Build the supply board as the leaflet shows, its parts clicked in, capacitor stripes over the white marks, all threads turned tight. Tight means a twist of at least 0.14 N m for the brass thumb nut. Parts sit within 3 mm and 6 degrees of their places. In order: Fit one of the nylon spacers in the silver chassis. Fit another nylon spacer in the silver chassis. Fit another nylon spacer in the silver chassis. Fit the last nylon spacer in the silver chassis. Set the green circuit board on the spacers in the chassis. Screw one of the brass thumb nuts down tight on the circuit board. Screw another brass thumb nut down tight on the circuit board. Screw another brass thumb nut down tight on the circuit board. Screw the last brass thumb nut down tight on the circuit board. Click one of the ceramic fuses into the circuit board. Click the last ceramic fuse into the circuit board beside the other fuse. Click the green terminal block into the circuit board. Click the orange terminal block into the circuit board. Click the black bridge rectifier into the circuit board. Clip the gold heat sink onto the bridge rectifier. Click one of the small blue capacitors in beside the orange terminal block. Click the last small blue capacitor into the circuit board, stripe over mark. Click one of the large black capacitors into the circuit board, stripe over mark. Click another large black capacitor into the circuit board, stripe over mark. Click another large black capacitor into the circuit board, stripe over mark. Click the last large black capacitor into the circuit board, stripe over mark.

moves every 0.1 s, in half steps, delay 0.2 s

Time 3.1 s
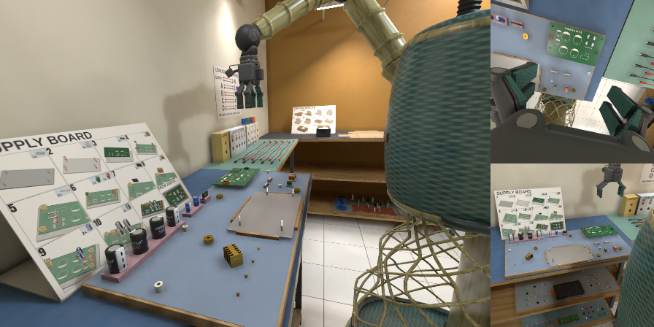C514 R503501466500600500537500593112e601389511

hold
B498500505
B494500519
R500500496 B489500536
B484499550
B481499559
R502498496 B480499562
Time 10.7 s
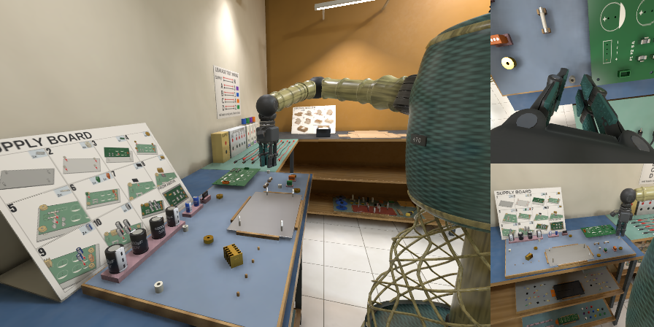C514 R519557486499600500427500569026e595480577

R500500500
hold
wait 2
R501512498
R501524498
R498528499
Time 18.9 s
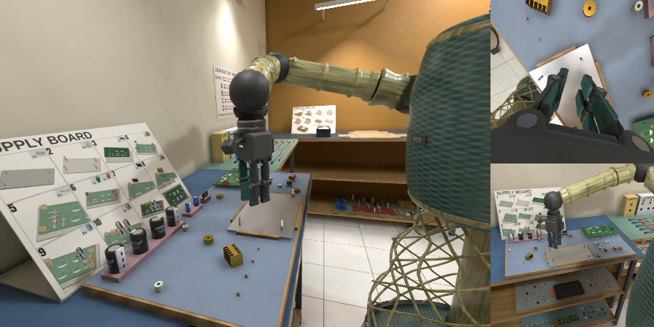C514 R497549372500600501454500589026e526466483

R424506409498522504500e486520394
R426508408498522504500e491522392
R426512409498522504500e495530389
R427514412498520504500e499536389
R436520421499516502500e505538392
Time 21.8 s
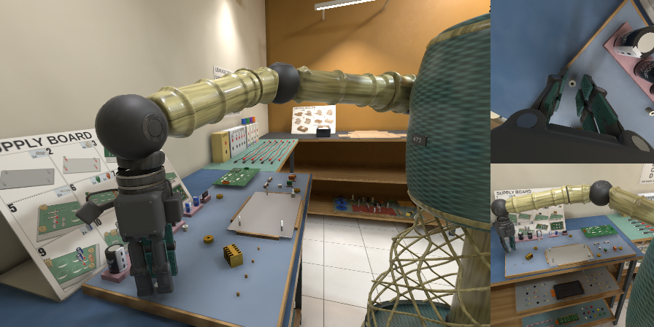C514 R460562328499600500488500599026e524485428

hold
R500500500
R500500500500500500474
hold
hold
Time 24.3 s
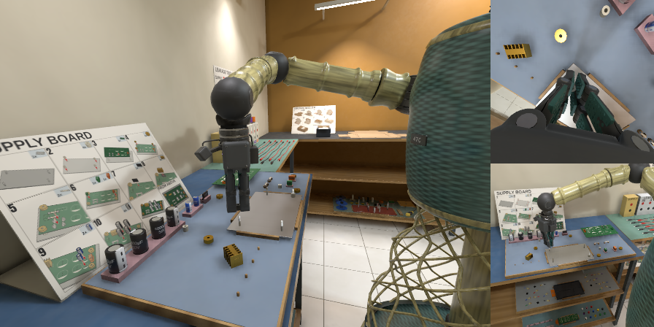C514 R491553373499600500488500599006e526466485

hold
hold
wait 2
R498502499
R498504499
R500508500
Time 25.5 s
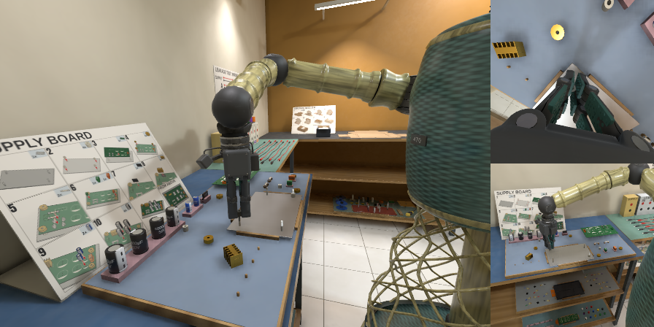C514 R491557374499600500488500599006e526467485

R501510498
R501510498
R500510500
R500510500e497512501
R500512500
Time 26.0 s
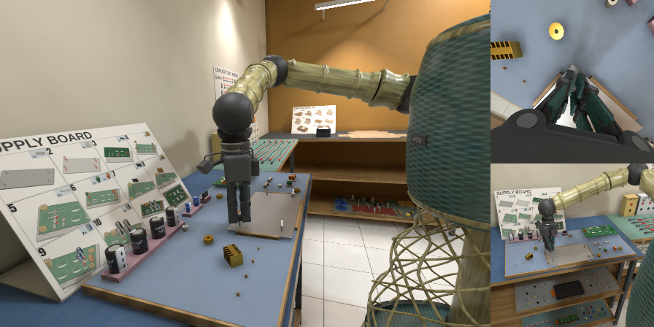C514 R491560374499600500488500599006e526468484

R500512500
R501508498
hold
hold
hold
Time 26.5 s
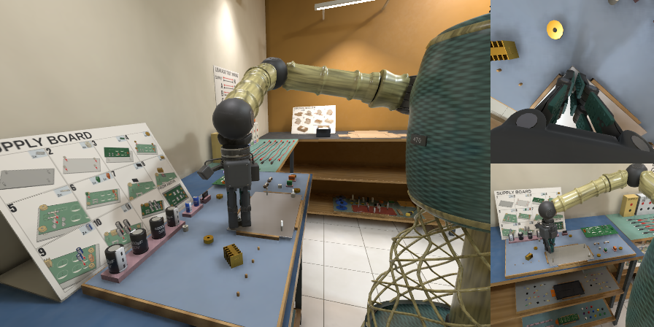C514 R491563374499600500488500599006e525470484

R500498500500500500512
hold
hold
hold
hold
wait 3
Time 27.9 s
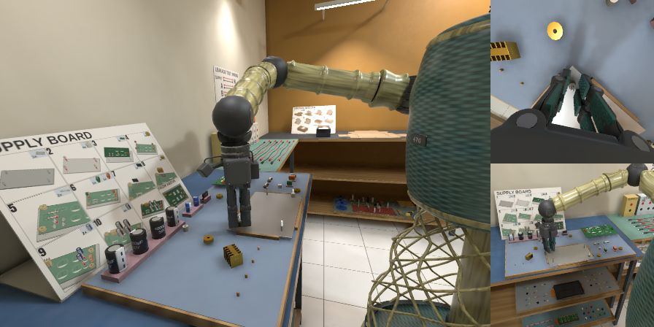C514 R491559374499600500490500599018e526468484

R422472496501534498500e495500473
R405486495500540500500e493504463
R411500496499536502500e491512463
R424510497499530502500e491518467
R448520498501522503500e491520472
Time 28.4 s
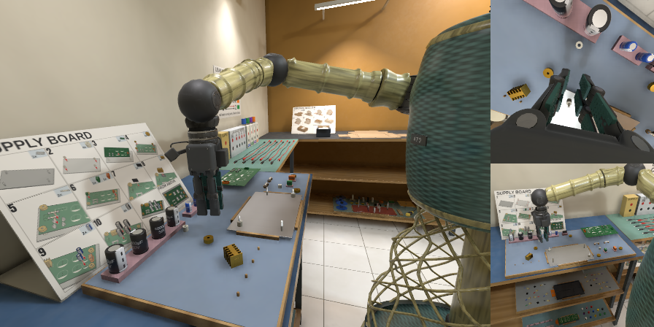C514 R472553373501600500517500599021e525468479

R468524498501514503500
R486518498
R497510501499502502500
hold
hold
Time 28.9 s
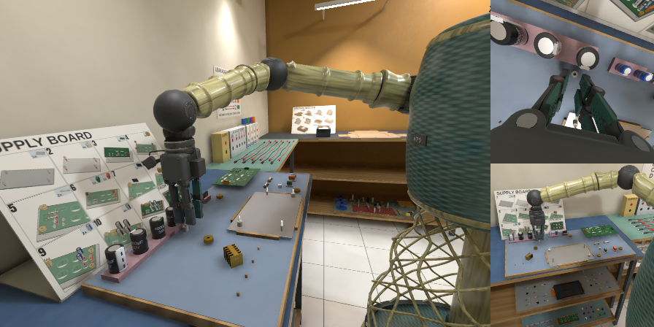C514 R462557373500600500532500595021e523473473

R501500498
hold
hold
hold
R501512498
R503524499
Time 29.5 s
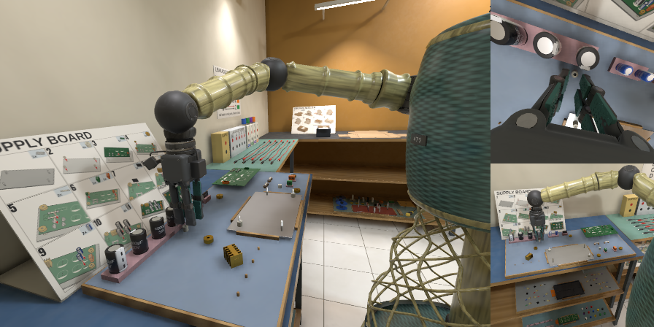C514 R462558373500600500532500595021e523472473

R503528499
R501524498
R501514498
R500506500e498512504
Re498510504
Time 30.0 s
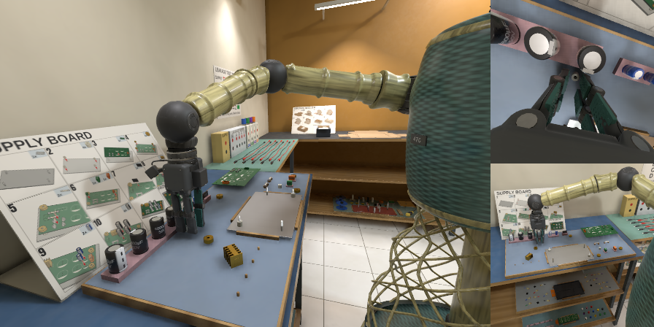C514 R463563372500600500532500595021e522475472

hold
hold
R501500498500500500479
hold
R500500500
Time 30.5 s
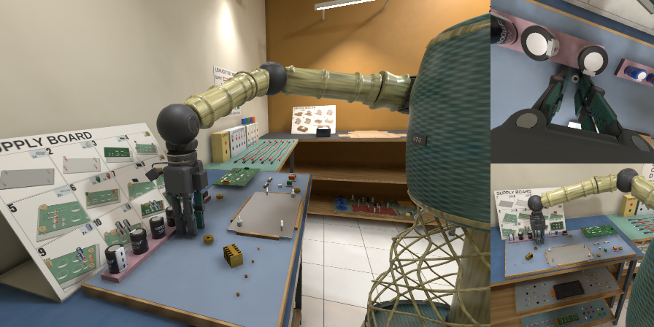C514 R462564372500600500532500595021e522476473

hold
hold
hold
R503482499
R509464500
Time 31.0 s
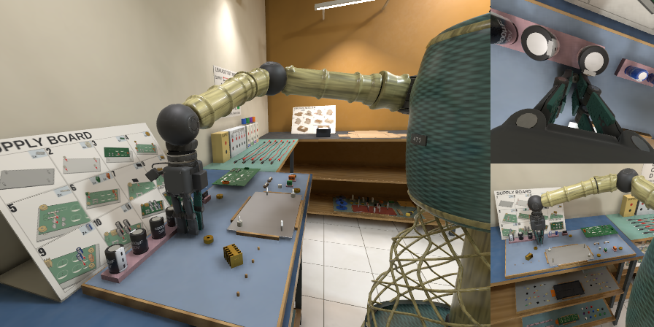C514 R462564372500600500532500595011e522476473

R533446496
R562440492e512456521
R585448489e513458524
R602460486e514458522
R609472485e514460518
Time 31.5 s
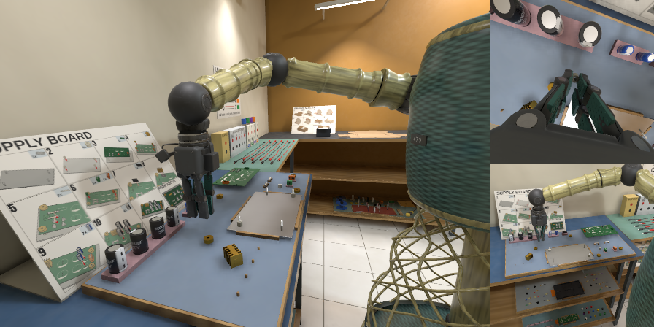C514 R475551371499600500532501595011e525466477

R614484483e512468512
R614496483e508476506
R611504486e506480501
R596512488e504486495
R582520490e502496492
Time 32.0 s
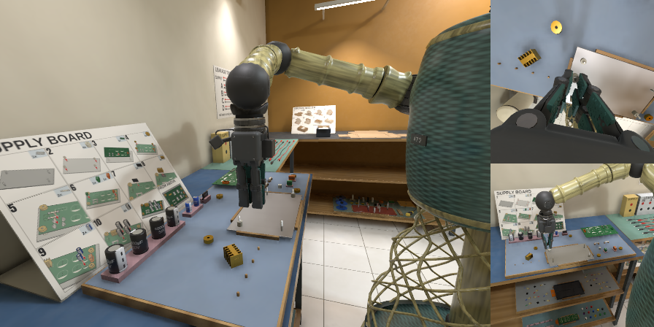C514 R505548367499600500532500595011e528456480

R557526492e497504492
R534526494e495508491
R515520496
R504512500
hold
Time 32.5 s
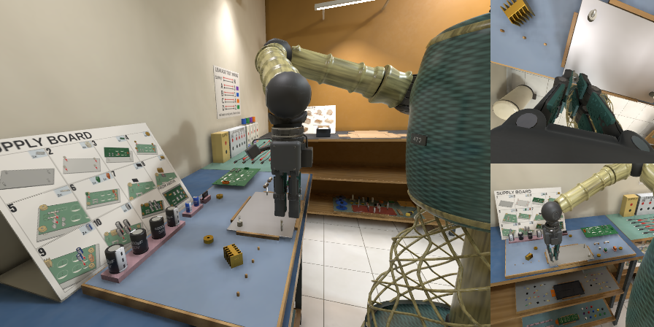C514 R519553365500600500532500595011e528456479

hold
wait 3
R501502498
R503506499
R502510501
R500510500
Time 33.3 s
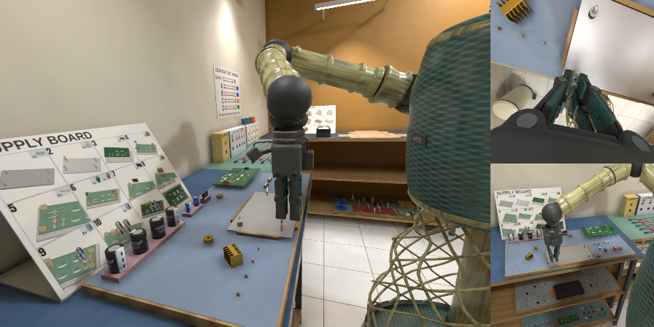C514 R519554365500600500532500595011e528457478

R500510500
R501510498
R501512498
R500512500e496514500
R502510501
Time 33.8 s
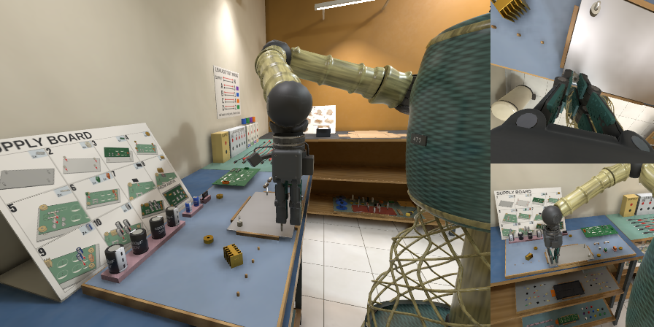C514 R519557365500600500532500595011e527458477

R502510501
R501512498
R501512498
R502510501
R502510501
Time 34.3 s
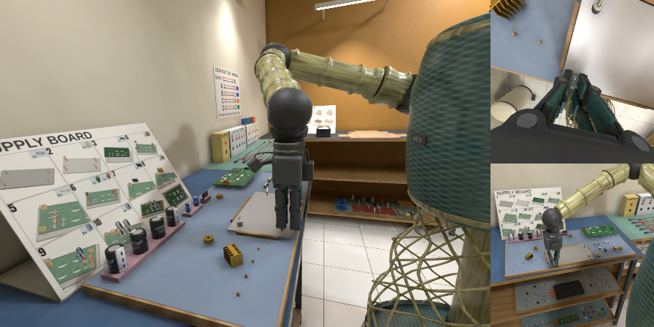C514 R519560365499600500531500595011e527460477

R502508501
hold
hold
hold
R501500498501500498510
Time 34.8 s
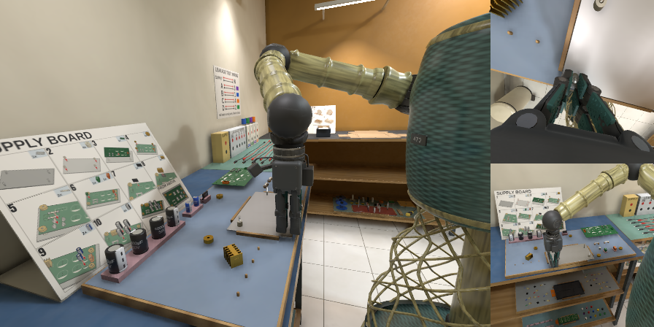C514 R519562365500600500531500595011e526461477

R501500498501500498509
hold
hold
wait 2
R500480500500498500500e503494508
R500460504500494500496e507486514
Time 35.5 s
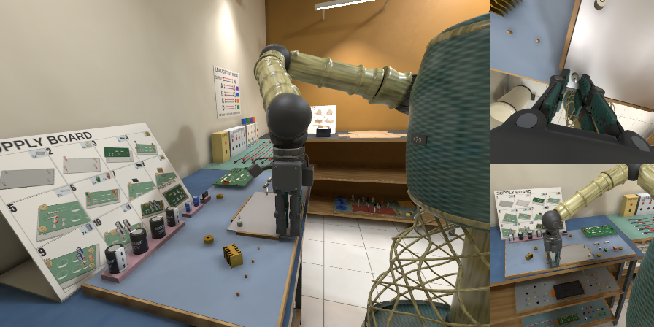C514 R519562365500600500531500595020e526461477

R502450528499476502500e513480537
R504452553500452500500e517484563
R506464585500430500500e521498592
R507480607500416500500e527508615
R508490614501410498500e533516617
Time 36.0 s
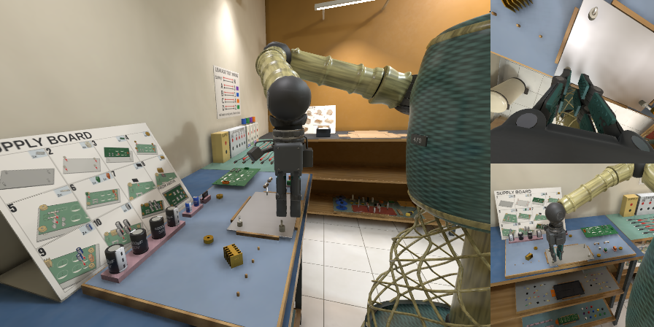C514 R520551373500600500505500600017e530458491

R510494611501408498500e536522610
R508498604501410498500e539524605
R508500601502410501500e543524600
R508502601502412501500e548524596
R507504603503414499500e554522596
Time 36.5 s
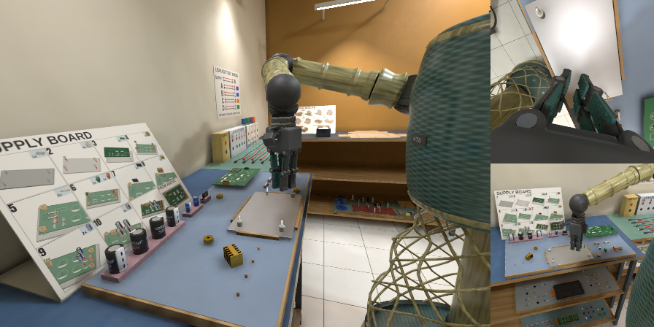C514 R522549403500600499428500569017e541463522

R507506603501416498500e559524594
R508512601501420498500e563530592
R508518595502426501500e560532579
R506526571502442501500
R504532539502460501500
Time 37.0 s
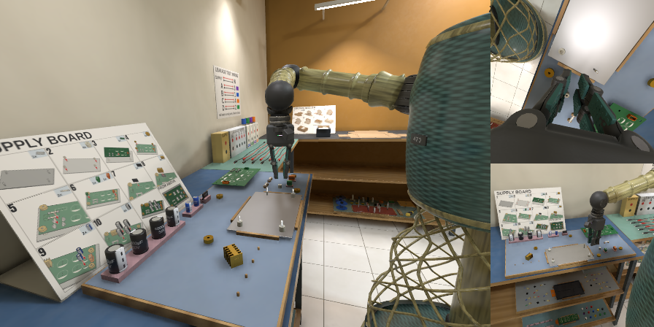C514 R523551429500600499400500504017e554469543

R501528516503478499500
R500514504
R500504500500500500500
hold
hold
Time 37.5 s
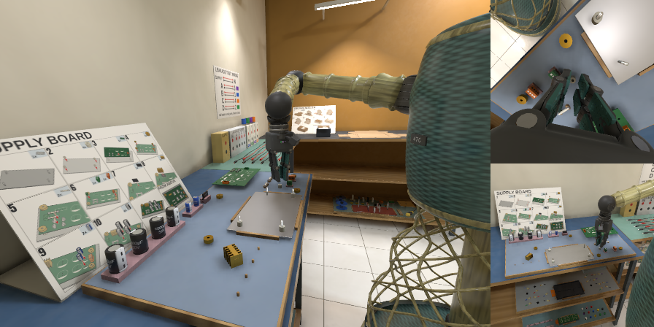C514 R524557440500600500404500471017e561474552

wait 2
R500500500
hold
R499510497
R499522497
R501526498e496516500
R501526498e496518500
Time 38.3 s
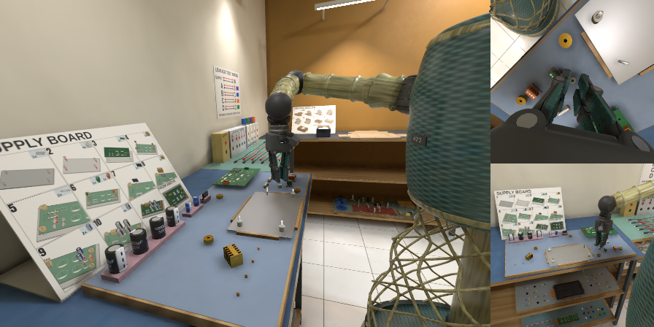C514 R524558440500600500404499471017e560474552

R500518500e497512501
R500508500
R501502498
hold
R500500500500500500484
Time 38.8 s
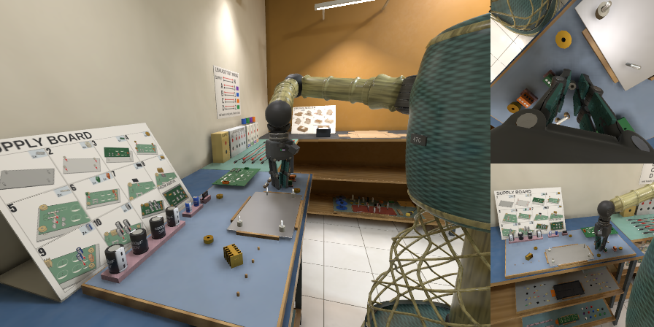C514 R524564440500600500404500471016e559478551

hold
hold
hold
hold
hold
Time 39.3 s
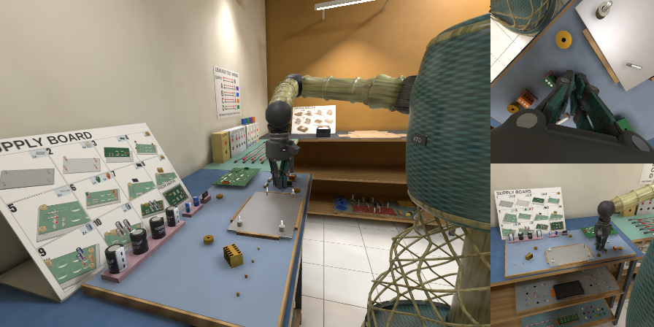C514 R524564440500600500404500471006e559478551

R499478497
R495456491
R481440469e484472477
R468438447e466470455
R456458430e450476437
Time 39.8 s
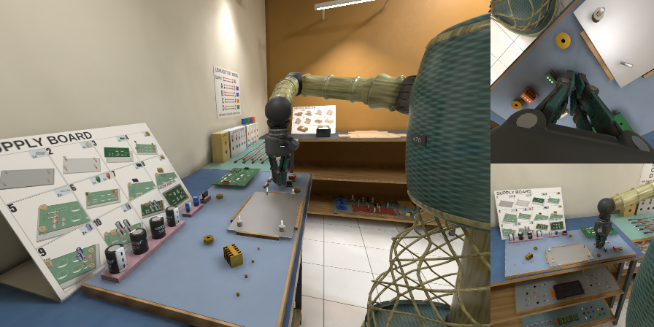C514 R523558438499600499404499471006e558473549

R451484426e445488430
R461508442e454504443
R476522462499500502500
R490520484
R497512496
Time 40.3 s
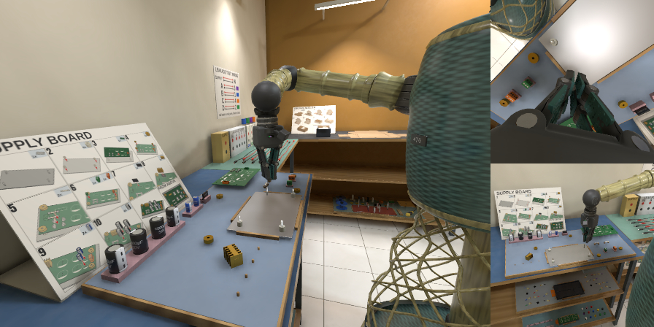C514 R513551422500600500404500471005e547470535

hold
R501502498
R500500500
hold
hold
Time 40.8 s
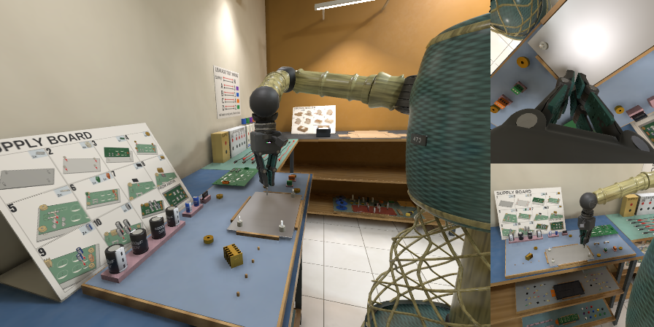C514 R512554420499600499404499471005e545472533

hold
R501500498
R501504498
R500508500
R500510500
R500510500
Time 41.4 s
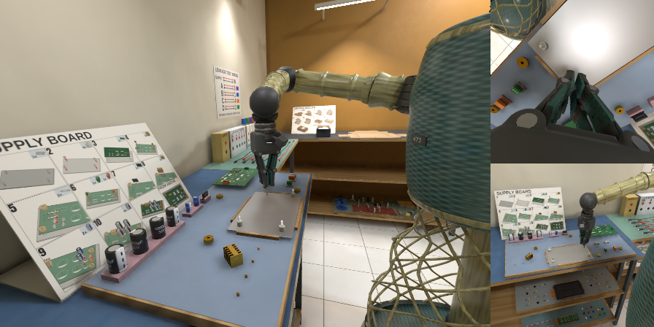C514 R512554420499600500404499471005e545472533

R500510500
R500510500
R501510498
R501510498
R500512500
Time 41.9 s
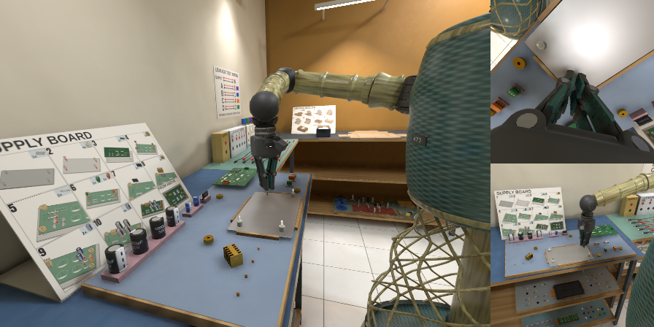C514 R511558420500600499404499471005e545473533

R500512500e498514504
R500510500
R500510500
R501510498
R501510498
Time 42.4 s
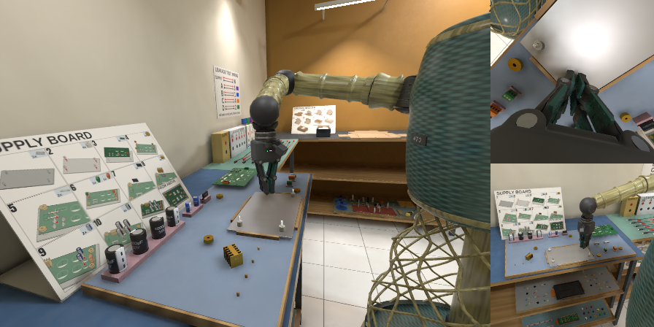C514 R511560420500600499404499471005e544475533

R500506500
hold
hold
R500500500500500500512
hold
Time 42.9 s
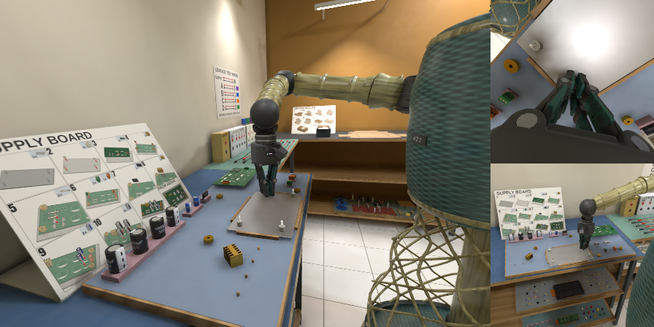C514 R511562420499600499404499471005e544476533

hold
hold
hold
hold
R501480498
R499462502500506500500
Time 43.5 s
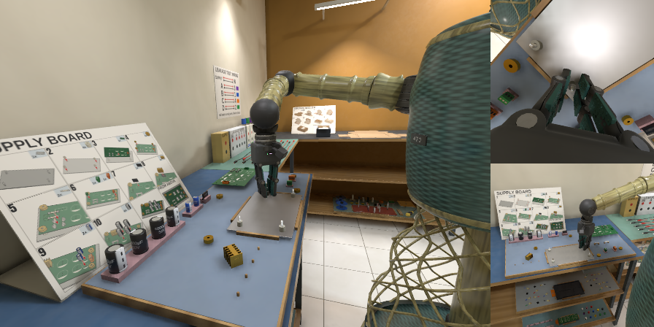C514 R511562420500600499404499471018e544476533

R493456519500534500500e518478518
R484460539500564500534e527480531
R476468555500584500500e533484538
R475476561500594500500e535486539
R475484561501598498500e533490538
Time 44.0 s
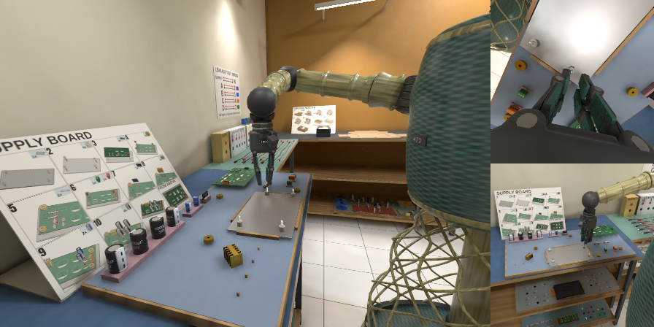C514 R508552428499600499401499514032e550470539

R474488561501598498500e532490535
R474492559500598500500e530490530
R475494557500598500500e530494530
R474494559500600500500e528490524
R475496557502598501500e526492524
